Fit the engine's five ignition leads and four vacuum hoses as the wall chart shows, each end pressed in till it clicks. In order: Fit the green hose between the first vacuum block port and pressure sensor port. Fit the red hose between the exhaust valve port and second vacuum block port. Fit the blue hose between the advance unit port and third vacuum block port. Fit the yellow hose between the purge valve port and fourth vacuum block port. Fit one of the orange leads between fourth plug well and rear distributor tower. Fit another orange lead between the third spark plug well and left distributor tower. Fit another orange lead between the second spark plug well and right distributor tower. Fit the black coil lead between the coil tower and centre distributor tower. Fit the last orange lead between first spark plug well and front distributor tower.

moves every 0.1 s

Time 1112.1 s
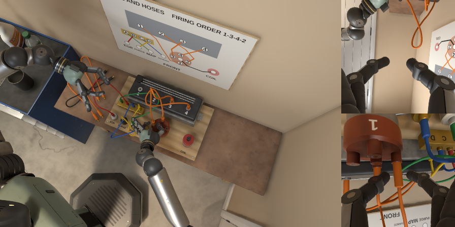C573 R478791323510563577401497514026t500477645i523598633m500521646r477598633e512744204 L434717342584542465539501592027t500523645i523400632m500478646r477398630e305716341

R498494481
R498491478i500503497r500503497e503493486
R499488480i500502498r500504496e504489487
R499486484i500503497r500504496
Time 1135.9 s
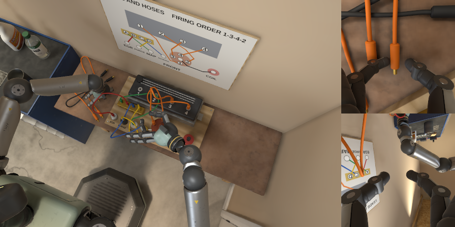C573 R478727314434534567428500430026t500477645i523603629m500521647r477603629e523728191 L406824376490598515590502543022t500520645i523401632m500480646r477398630e353717338

Lt500496500i500497497m500504500
Lt500496500m500504500
Lt500495500m500504500
Lm500504500
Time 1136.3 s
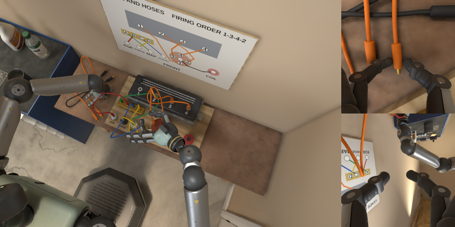C573 R478727314434534567428500430026t500477645i523603629m500521647r477603629e523728191 L406824376491598515590502543014t500517645i523401632m500485646r477398630e353717338

Lt500495500m500504500
Lt500495500m500502500
Lt500497499i500497497m500505498
Lt500493497i500499499m500512495r500502502
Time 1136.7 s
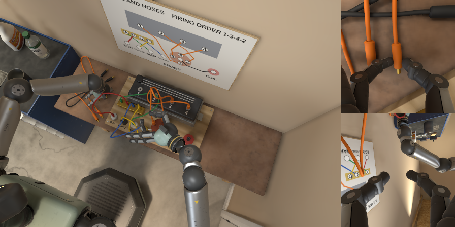C573 R478727314434534567428500430026t500477645i523603629m500521647r477603629e523728191 L406824376491598515590502543011t500515645i523401633m500486647r477398630e353717338

Lt500489494i500502502m500519491r500506505
Lt500488495i500505504r500508507
Lt500488495i500506504m500518492r500508506
Li500506504r500506505
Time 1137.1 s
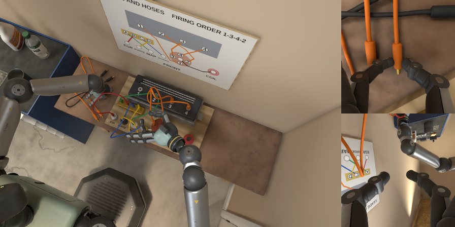C573 R478727314434534567428500430026t500477645i523603629m500521647r477603629e523728191 L406824376490598515590502543009t500514644i523407637m500487646r477406636e353717338

Li500505503r500507505
Li500507504r500507504
Lt500490496i500507504m500516493r500505503
L500501500t500492497i500507504m500513495r500503502
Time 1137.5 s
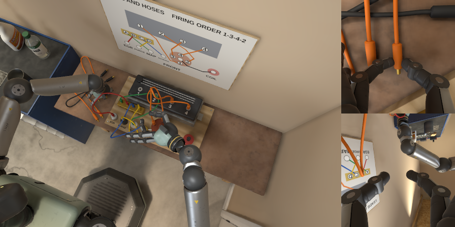C573 R478727314434534567428500430026t500477645i523603629m500521647r477603629e523728191 L406824376490598515590502543009t500514644i523415642m500487646r477413641e353717338

L502501501501500500500t500493498i500506503m500511496r500505503
L503502501502500497500t500494498i500505502m500510496r500504502
L503502501503501495500t500495499i500504502m500509497r500502501
L502504500502501496500t500496499m500509497
